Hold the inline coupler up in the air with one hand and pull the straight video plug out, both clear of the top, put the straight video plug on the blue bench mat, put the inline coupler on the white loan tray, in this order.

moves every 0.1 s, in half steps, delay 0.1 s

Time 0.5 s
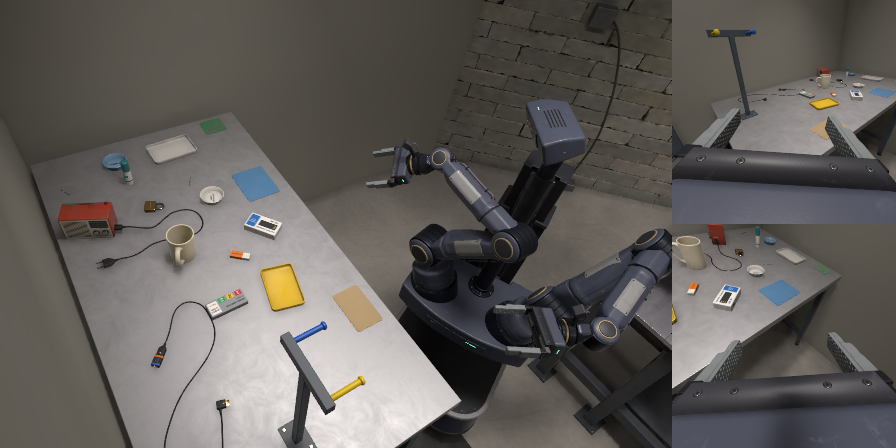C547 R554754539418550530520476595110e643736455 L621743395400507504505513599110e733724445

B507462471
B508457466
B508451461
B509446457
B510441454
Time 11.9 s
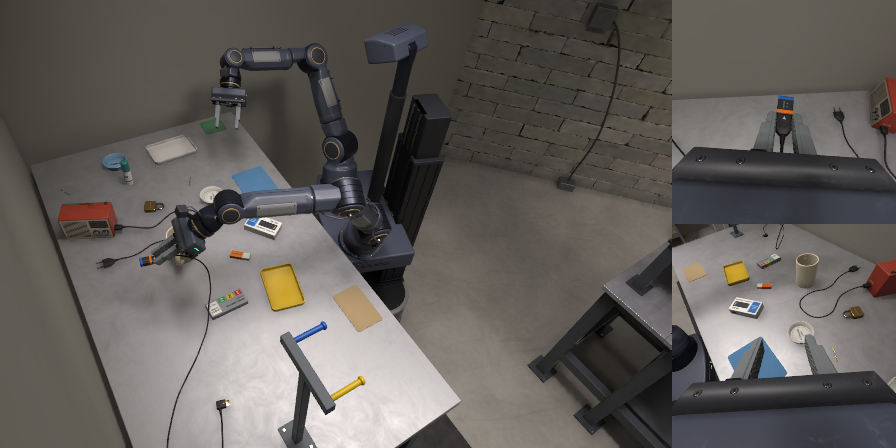C547 R437754570505557418400501494052e501734659 L414755442420554474469501595019e536730478

R497488465500488502500 L516488571502538500500e536508467
R497488467500490502500 L519494574502536500500e534510466
R499490467498490500500 L523498576500536498500e531514468
R499490467498490500500 L523502576500538498500e526518467
R497490467500488500500 L525504577502538500500e522522464
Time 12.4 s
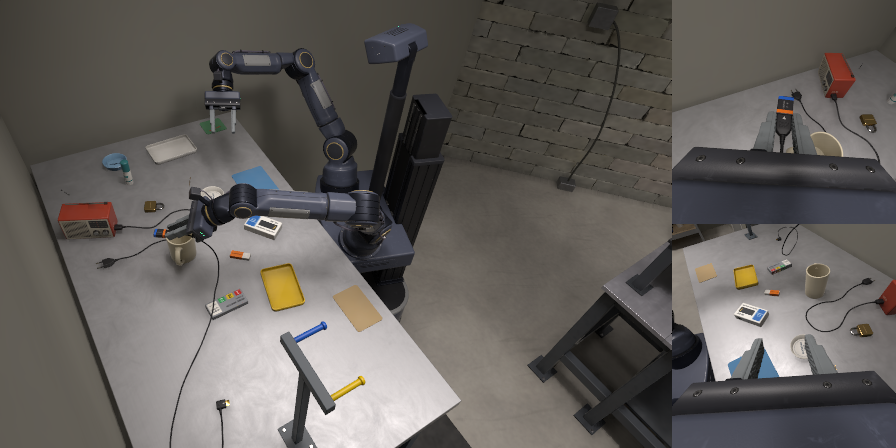C547 R436751561514556419401500484052e490738654 L420754463416555503504501600019e545733469

R497490467500488500500 L525504575502536500500e516526463
R497490467500490500500 L525502577500536498500e508532461
R499488467500490502500 L526502577500538498500e501540459
R499490467500488502500 L526504577502538500500e495544458
R499492467498488500500 L526504577502536500500e486548458
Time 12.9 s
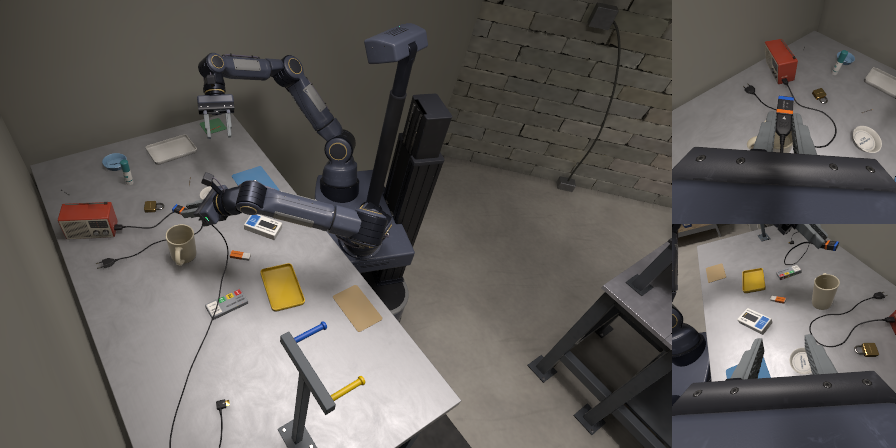C547 R435749551522556421404500473052e481742645 L427755484422554531538501593019e548741459

R501494465498488500500 L528502580502536500500e476554460
R505498466500488500500 L528502578500536500500e470552469
R509500467500488500500 L528502578500538498500e467540481
R510502471500490500500 L528502578500538498500e464534488
R511504476500492500500 L528502578500536500500e458540487
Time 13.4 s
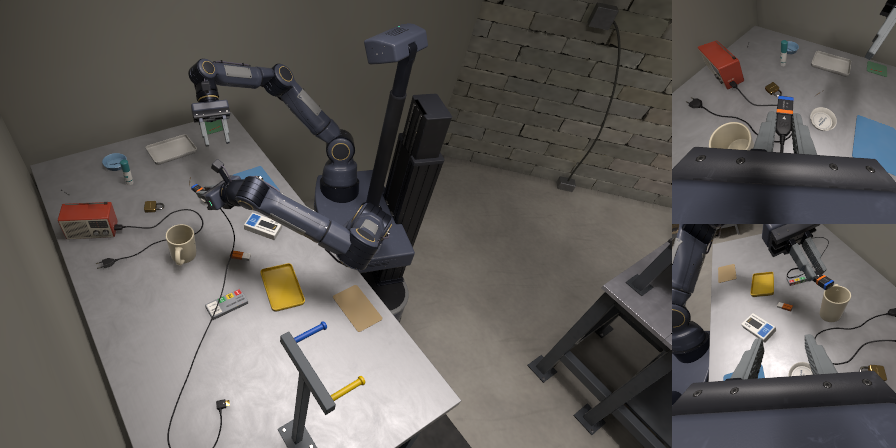C547 R436749542531556423407501463052e474745635 L434756505438555556567500574019e541753452

R511504478498492500500 L529504576500536500500
R510504482498492502500 L529502574500536500500
R511504486500494502500 L529500574500536500500
R511502488500496500500 L529500567500532500500
R508502491500496500500 L524500552502526500500e460526506
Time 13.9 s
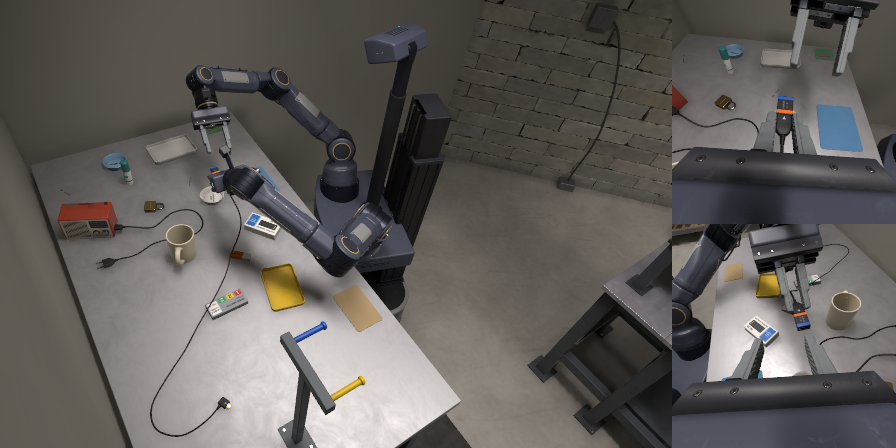C547 R439751538536556425410500457052e472746631 L442757524459555573587501549019e530760452

R505502495 L515500534502518500500e462530504
L508500518e477520503
hold
hold
hold
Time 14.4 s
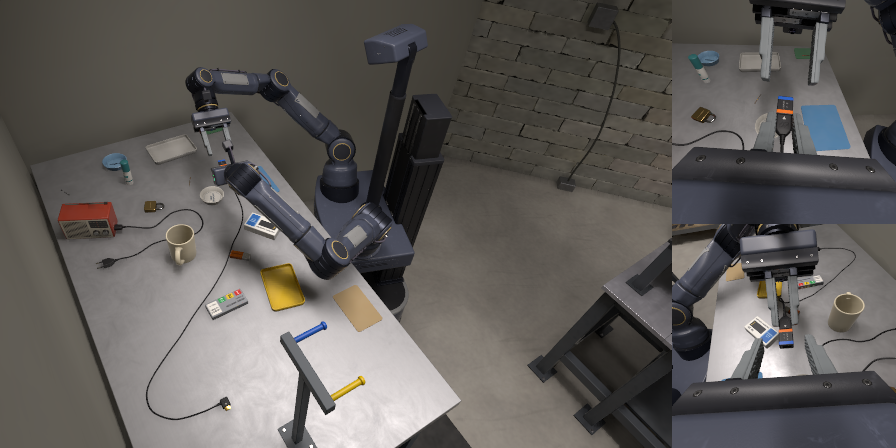C547 R439751537536556425410500457052e472747630 L443757527463554575590500544019e525764453

R502500500
hold
hold
R506506493
R510514484502498500500
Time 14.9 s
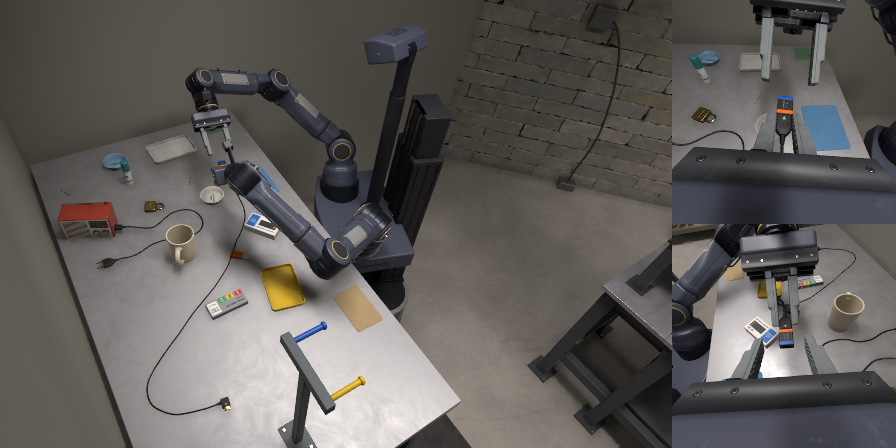C547 R439752536536556425410500457052e472747630 L443757527463554575590500544019e525764453

R512518480504498501500
R512518480
R510516484502500502500
R506512489
R505506495
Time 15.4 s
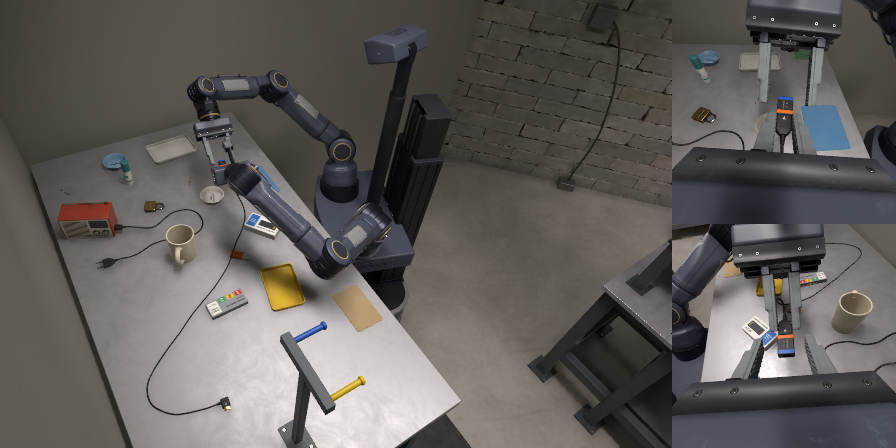C547 R441756531536558427410500456052e471747629 L443757527463554575590500544019e525764453

hold
hold
R502498502500500500460
R502500500500500500460
R502500500500500500460
R502500500500500500460
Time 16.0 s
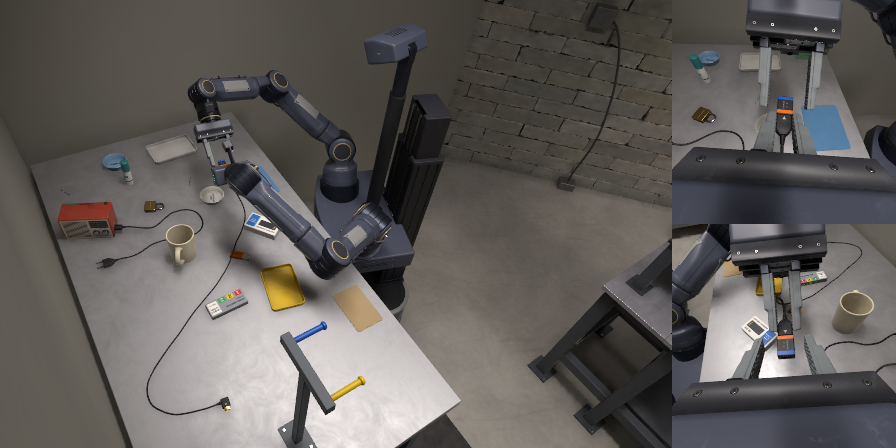C547 R441757531536558427410500456036e471747629 L443757527463554575590500544019e525764453

R502498500500500500471
L500500500500500500500
hold
hold
hold
